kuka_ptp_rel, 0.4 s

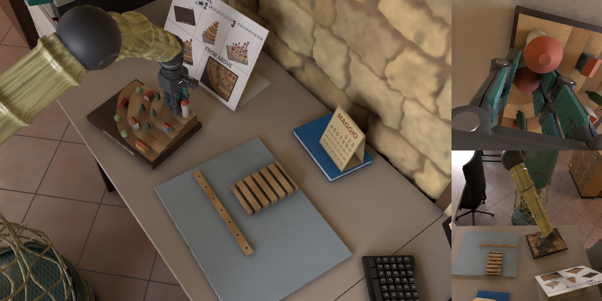R joints 115 -1 31 83 -43 -44 125, 806 56 96, 1 -1 -100, -97 -25 0, 28. Torso joints 650. Base. Camera 427 -886 1217, 30 51 -81, 86 -51 0

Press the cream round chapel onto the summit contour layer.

PTP_REL {A1 -0.10, A2 0.26, A3 0.39, A4 0.09, A5 -0.67, A6 -0.21, A7 0.44}
GRIP(0.0)
